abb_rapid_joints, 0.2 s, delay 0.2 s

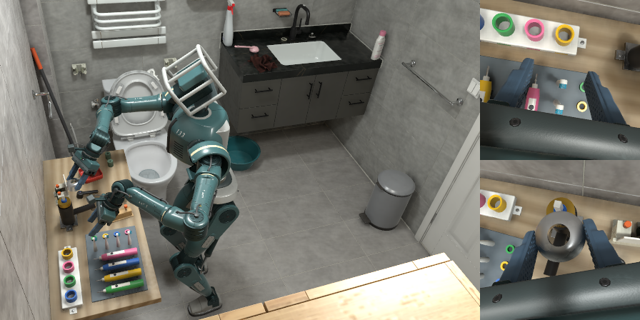R joints 86 12 -79 92 -126 77 55, 553 68 194, 58 27 -77, 43 -90 0, 53. L joints 94 69 -90 119 64 -69 -128, 510 291 168, 60 -1 -80, -5 -100 -2, 60. Torso joints 409. Base. Camera 467 1479 1492, -30 -70 -65, -94 33 9
T_ROB_R: MoveAbsJ [86.3,12.1,-78.7,91.9,-125.7,76.7,54.6], vmax, fine, tool0;
T_ROB_R: g_MoveTo 53.3;
T_ROB_L: MoveAbsJ [93.8,69.0,-90.2,119.4,63.8,-69.2,-127.8], vmax, fine, tool0;
T_ROB_L: g_MoveTo 59.9;
Set_torso [409.3];
Set_base [0.0,0.0,0.0];

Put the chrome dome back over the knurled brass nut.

T_ROB_R: MoveAbsJ [86.4,8.9,-78.8,84.5,-125.4,74.1,51.0], vmax, fine, tool0;
T_ROB_R: g_MoveTo 43.3;
Set_base [-0.1,0.1,0.0];
